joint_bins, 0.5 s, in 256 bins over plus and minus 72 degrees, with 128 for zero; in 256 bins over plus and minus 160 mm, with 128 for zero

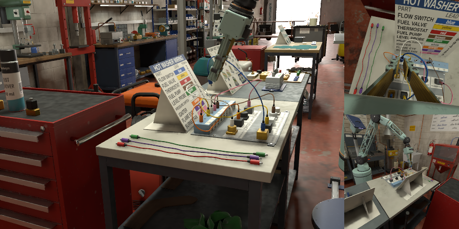R joints 30 24 103 -27 40 64, 671 -482 1091, 8 -38 -92, -97 -26 2, 14. Torso joints 46. Base. Camera 1791 190 1315, -75 -59 -28, -61 79 -3

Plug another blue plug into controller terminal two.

126 133 145 68 112 193 0 128 128 128 128
